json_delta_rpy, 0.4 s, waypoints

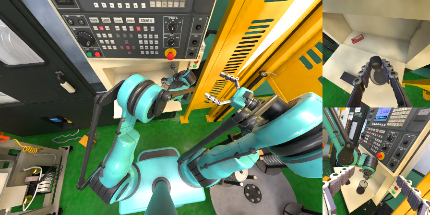R 373 -303 1223, 74 67 -7, 66 -71 22, 116. L 593 -116 1005, 57 36 -74, 53 -85 0, 33. Camera 36 -11 1713, 45 -6 -89, -14 -99 0

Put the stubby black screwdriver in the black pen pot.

{"right": {"rotation": {"roll": 0.0, "pitch": -0.1, "yaw": 0.0}}, "left": {"position": {"x": -9.5, "y": -5.5, "z": -53.3}, "rotation": {"roll": 0.0, "pitch": 0.1, "yaw": 0.1}, "grip": 0.00}}
